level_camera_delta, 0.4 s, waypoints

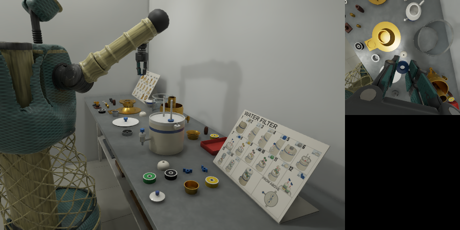R -224 224 1718, 0 100 1, 98 0 -22, 27. Base. Camera 557, 1 31 95, 100 -4 0

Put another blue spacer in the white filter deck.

R489505475499500501473 B500500500
